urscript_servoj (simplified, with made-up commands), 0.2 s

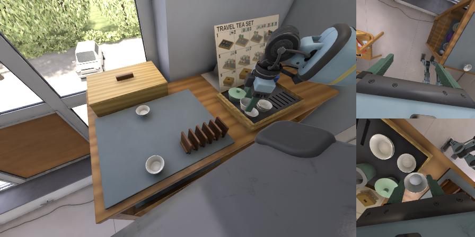R joints 114 91 -79 122 -87 95 -14, 371 -451 99, -1 0 -100, -71 70 0, 56. L joints 9 125 37 101 124 -94 30, 445 380 293, 0 0 -100, 0 -100 0, 110. Torso joints 368. Base. Head -30 51. Camera 194 -38 444, 55 -32 -78, -50 -87 0
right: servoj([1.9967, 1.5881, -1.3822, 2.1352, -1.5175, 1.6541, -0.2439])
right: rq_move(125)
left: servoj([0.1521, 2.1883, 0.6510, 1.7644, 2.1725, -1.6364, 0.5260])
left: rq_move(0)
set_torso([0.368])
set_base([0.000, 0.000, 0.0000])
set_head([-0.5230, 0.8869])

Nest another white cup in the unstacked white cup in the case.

right: servoj([2.0026, 1.6604, -1.3990, 2.1023, -1.5266, 1.6431, -0.3647])
right: rq_move(147)
left: servoj([0.1631, 2.1921, 0.6559, 1.7564, 2.1779, -1.6479, 0.5239])
set_torso([0.363])
set_base([0.000, 0.000, -0.0001])
